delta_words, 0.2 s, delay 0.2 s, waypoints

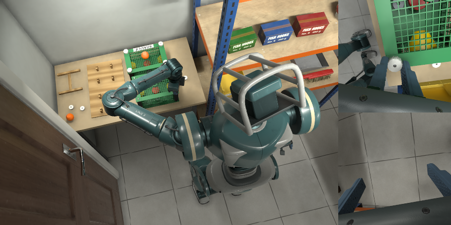R 589 1770 479, 31 92 -23, -93 24 -29, 110. L -36 1288 666, 1 100 0, 17 0 99, 24. Base. Camera 2205, -5 92 39, 100 5 0

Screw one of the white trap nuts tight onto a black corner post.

R right 0 L left 1 down 1 cw 56 close 3 B500500500
